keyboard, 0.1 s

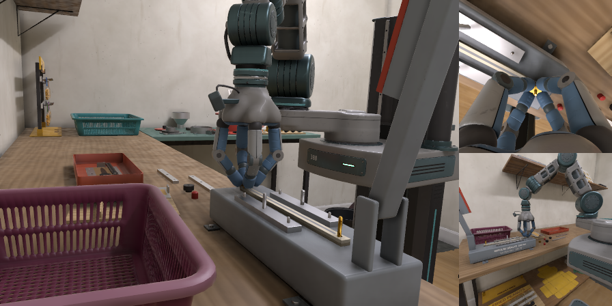R 36 144 663, 0 100 0, -17 0 98, 12, tips 0 -15 156, 15 0 156, 0 16 156, -16 0 156. Camera 230, 1 15 99, 100 -3 0

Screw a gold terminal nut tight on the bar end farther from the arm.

> q1 x12 thumb 0 -11 6 index 17 0 11 middle 1 16 12 ring -17 0 11
